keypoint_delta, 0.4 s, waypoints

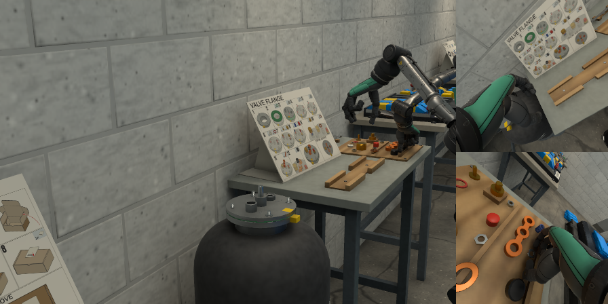R 682 571 2075, -1 100 0, 54 0 84, 18, tips 17 23 106, 17 69 107, 6 44 75, -10 40 66, -21 39 60. L 400 335 1611, 1 100 0, 81 0 -59, 44, tips 15 -17 125, 24 -76 125, 6 -77 125, -10 -40 66, -22 -39 60. Base. Camera 567, -1 26 97, 100 3 0

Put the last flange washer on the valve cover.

R500501500503500504496500493t500505500i500496501m500500499r500500500l500500499 L500500501497500503504500498t500500500r500500500l500500499 B500500500
